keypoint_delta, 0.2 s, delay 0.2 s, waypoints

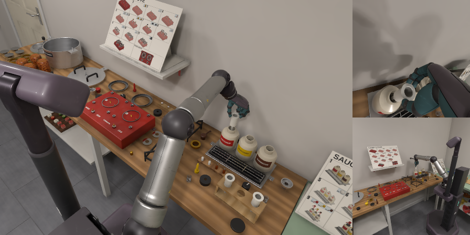R 318 723 880, 0 100 0, 100 0 9, 33, tips 16 22 124, 24 69 125, 6 69 125, -10 43 56, -22 42 51. Base. Camera 942, 3 65 76, 100 -5 0

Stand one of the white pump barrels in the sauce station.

R500515500514500502485500500t503527492i498486496m500489496r500500500l501499501 B500500500
